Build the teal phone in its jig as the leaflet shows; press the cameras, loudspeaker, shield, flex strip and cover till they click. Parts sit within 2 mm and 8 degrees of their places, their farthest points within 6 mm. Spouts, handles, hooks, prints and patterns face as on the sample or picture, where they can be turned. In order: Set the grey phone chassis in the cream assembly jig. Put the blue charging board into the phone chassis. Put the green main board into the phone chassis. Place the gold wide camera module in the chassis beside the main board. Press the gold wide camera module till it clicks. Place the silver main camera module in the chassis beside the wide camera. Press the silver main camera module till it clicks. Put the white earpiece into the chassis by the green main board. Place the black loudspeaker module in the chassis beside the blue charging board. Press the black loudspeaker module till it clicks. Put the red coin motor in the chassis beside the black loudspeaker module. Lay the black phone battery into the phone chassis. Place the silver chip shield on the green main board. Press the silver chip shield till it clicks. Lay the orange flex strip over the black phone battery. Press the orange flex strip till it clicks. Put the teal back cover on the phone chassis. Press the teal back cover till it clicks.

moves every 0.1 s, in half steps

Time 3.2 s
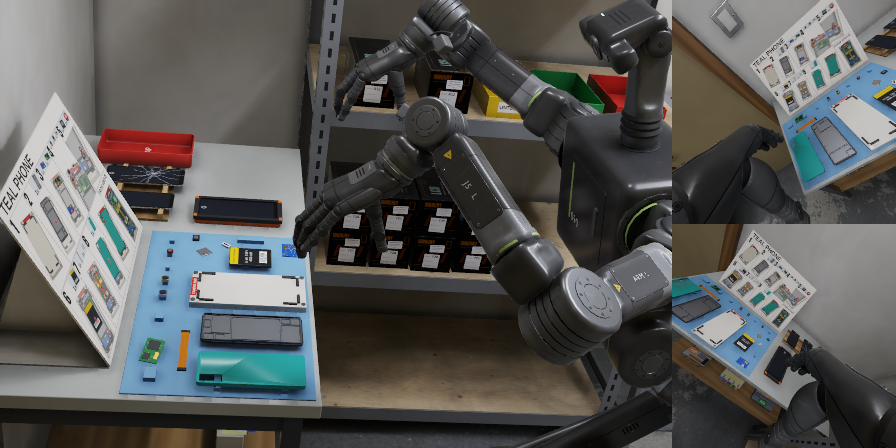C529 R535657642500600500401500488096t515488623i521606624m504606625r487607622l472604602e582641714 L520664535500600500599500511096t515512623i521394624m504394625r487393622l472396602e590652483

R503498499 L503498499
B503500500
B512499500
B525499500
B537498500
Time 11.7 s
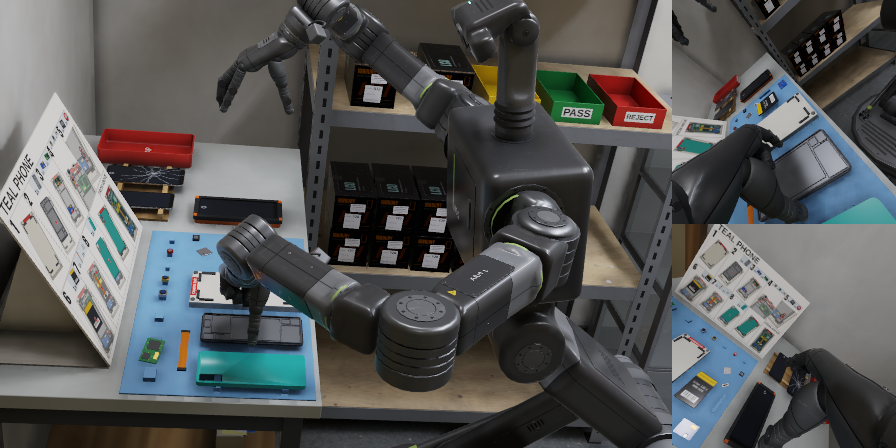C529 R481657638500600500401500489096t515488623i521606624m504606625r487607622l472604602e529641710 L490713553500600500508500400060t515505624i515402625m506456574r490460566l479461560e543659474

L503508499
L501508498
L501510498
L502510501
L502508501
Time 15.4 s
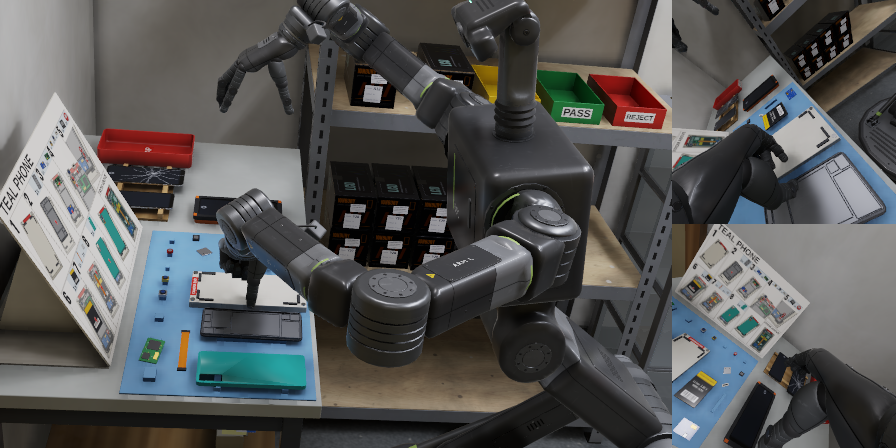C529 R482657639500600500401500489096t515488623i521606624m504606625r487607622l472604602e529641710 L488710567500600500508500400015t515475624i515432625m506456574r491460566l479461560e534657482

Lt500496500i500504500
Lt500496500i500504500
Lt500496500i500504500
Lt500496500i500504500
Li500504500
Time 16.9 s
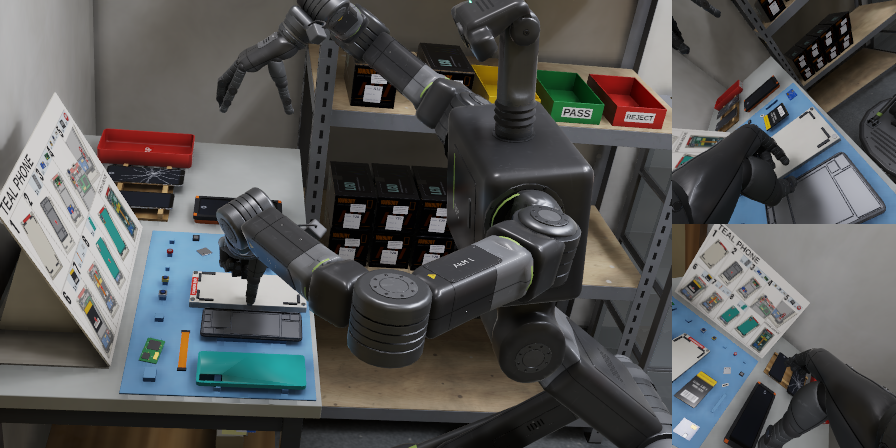C529 R481657639500600500401500489096t515488623i521606624m504606625r487607622l472604602e529641710 L488709566500600500507500400013t515473624i515433626m506456574r491460566l479461560e534657481

L506496471500502500500t500518500i499482499
L509502454t500518500i500483500
L511506448500502500500t500518500i500483500
L509510459t500514500i500487500
L506512475
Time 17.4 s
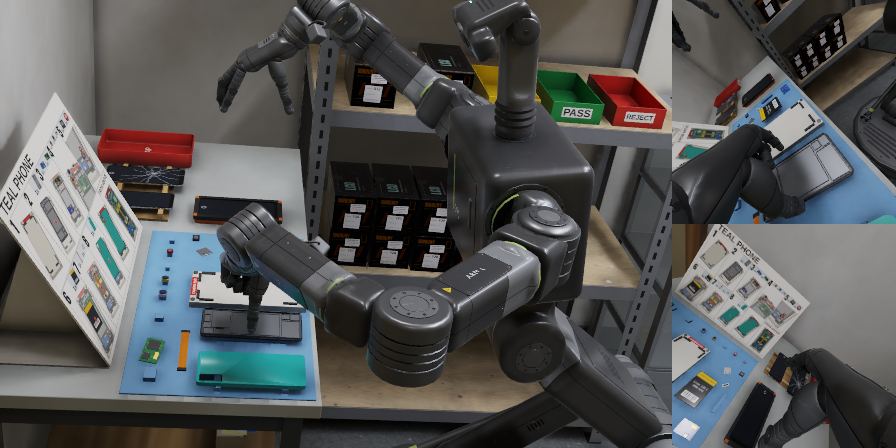C529 R482657638500600500401500489096t515488623i521606624m504606625r487607622l472604602e529641710 L490711556500600500506500400052t515499625i515407626m506456574r491460566l479461560e540659476

L503508490
hold
hold
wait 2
L500508500
L500518500
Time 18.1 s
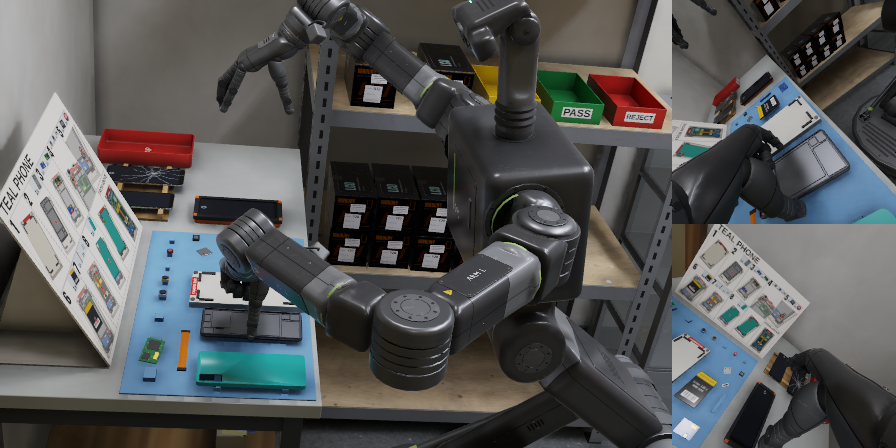C529 R482657639500600500401500489096t515488623i521606624m504606625r487607622l472604602e529641710 L490713555500600500506500400054t515501625i515406626m506456574r491460566l479461560e541660475

L501520498
L503516499e499500502
L503512499
L502508501
hold
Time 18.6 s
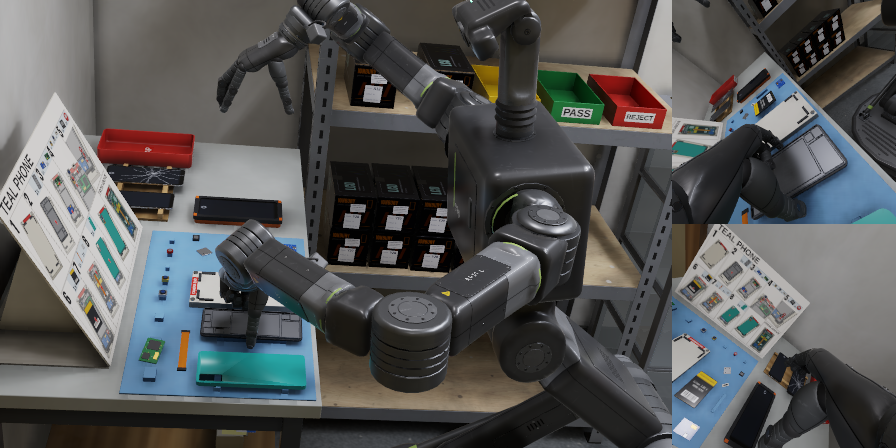C529 R482657638500600500401500489096t515488623i521606624m504606625r487607622l472604602e529641710 L490717555500600500506500400055t515501625i515406625m506456574r491460566l479461560e541661475

hold
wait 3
Lt500496500i500504500
hold
Lt500496500i500499500
Lt500496500
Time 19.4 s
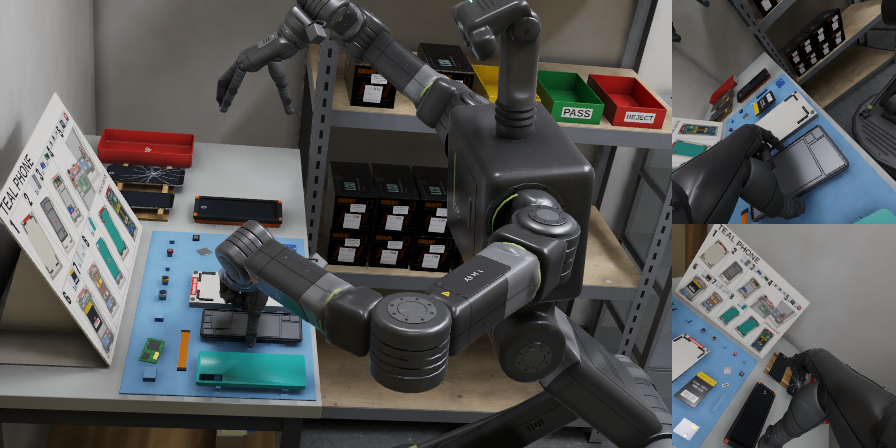C529 R481657639500600500401500489096t515488623i521606624m504606625r487607622l472604602e529641710 L489717555500600500506500400050t515497625i515408625m506456574r491460566l479461560e541661475

Lt500496500i500498500
Lt500496500
Lt500496500
Lt500498500i500502500
Lt500493500i500509501m500500498r500500498l500500498
Lt501488500i501514501m500500497r500500497
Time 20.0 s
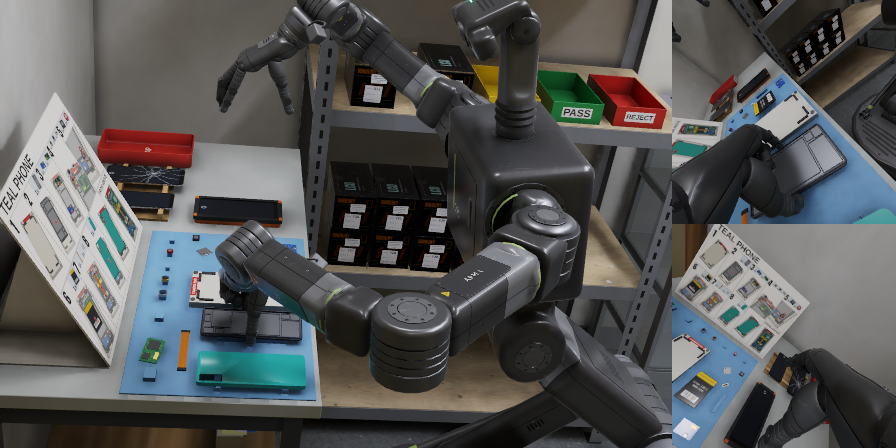C529 R481657638500600500401500489096t515488623i521606624m504606625r487607622l472604602e529641710 L489717555500600500506500400047t515493624i515406625m506456574r491460566l479461560e541661475

L503494499t501486500i501515501m500500497l501500497
L503490499t501485499i501515500m500500497r499500497
L502480501m500500497r499500497l501499497
L501470503t500485499m500500497r500500497
L499468518i501514501m500500497r500500497l500500498
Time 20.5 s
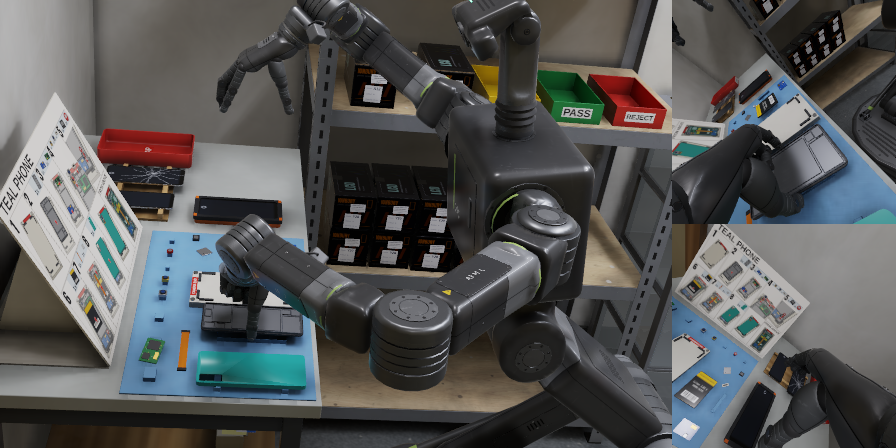C529 R481657638500600500401500489096t515488623i521606624m504606625r487607622l472604602e529641710 L489713556500600500506500400045t515493624i515408625m506456569r490460561l479460555e541660475

L496472542m500500497r500499497l500500498
L493482566
L490490583m500500497r500499498l500499498e448488550
L489498587500498500500e447488557
L489500580e456492553
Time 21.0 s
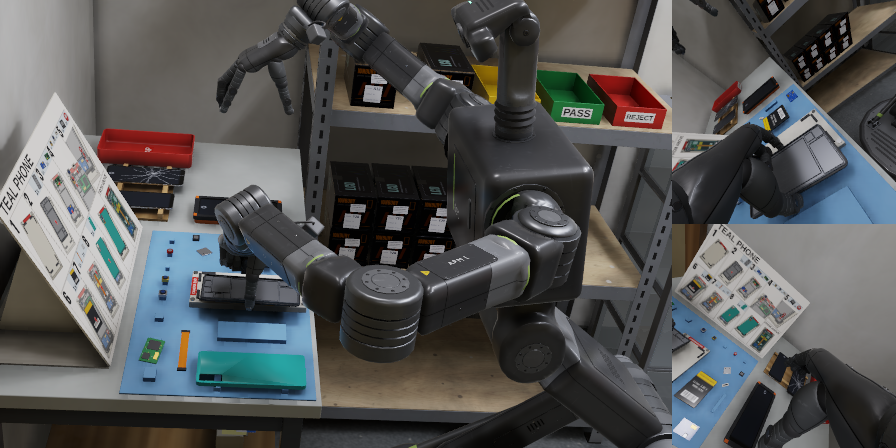C529 R481658639500600500401500489096t515488623i521606624m504606625r487607622l472604602e529641710 L487710572500600500507500400045t515493624i515408626m506456564r490459558l478459552e531657485

L494504560m500499499r500499498l500499499e468498541
L498510534
L501514514
hold
L503500499
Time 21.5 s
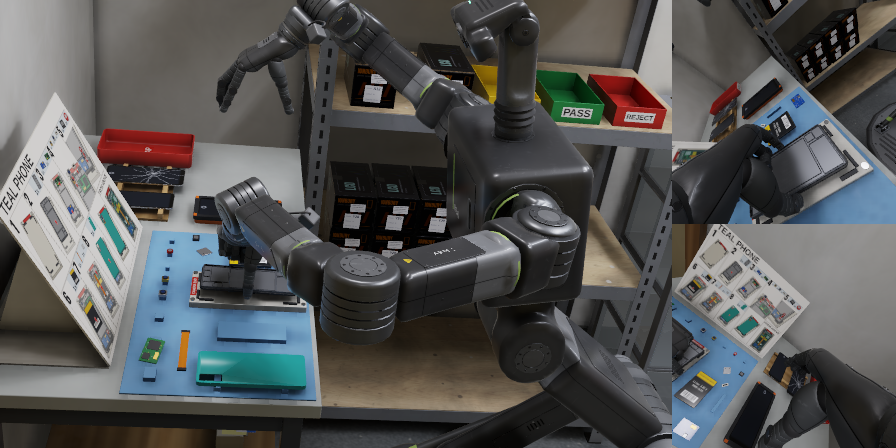C529 R481657639500600500401500489096t515488623i521606624m504606625r487607622l472604602e529641710 L486712581500600500507500400046t515493624i515408626m506455563r490458556l478458551e526658492

hold
hold
Lt502486499r499499500
hold
hold
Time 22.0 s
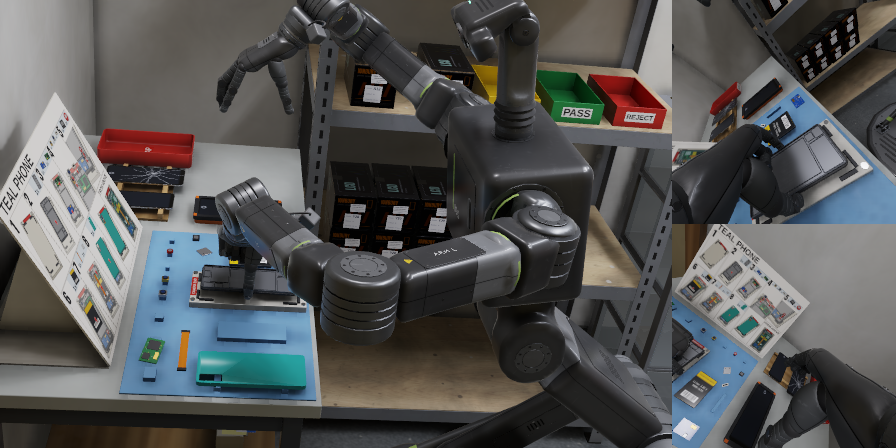C529 R481657639500600500401500489096t515488623i521606624m504606625r487607622l472604602e529641710 L486712581500600500507500400046t516492624i515408626m506455563r490457556l478458551e526658492

L502502497501498498500
L501506494501496498500
L501506494
L502504497
hold
